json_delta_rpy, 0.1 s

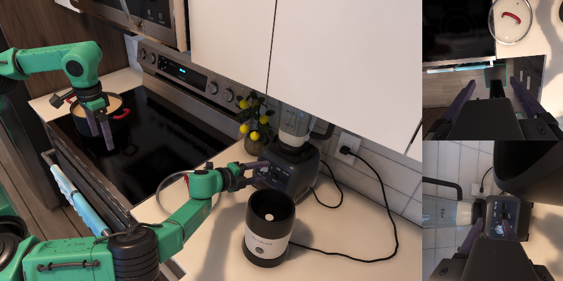R 735 -313 169, 94 -21 -27, -28 0 -96, 44. L 392 12 304, 0 0 -100, 0 -100 0, 80. Camera 151 -705 824, 54 58 -61, 73 -69 -1

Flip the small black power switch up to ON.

{"right": {"position": {"x": -16.5, "y": 3.9, "z": 7.1}, "grip": 0.98}, "left": {"position": {"x": -0.4, "y": -0.1, "z": 0.2}}}
